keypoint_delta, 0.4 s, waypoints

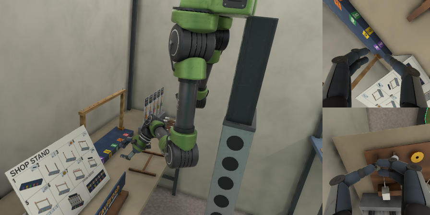R 231 754 1734, 2 100 5, -35 5 -94, 4, tips 0 -12 130, 12 10 130, -12 10 131. L -129 678 1101, -70 62 36, 11 58 -81, 34, tips 0 26 146, 12 -25 147, -12 -25 146. Base. Camera 794, 4 36 93, 99 -10 0

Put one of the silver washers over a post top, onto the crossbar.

R499496499496501498498500506t500504498i500499500m500497499 L500500500500503496499497503t500500500i500500500m500500500 B500500500
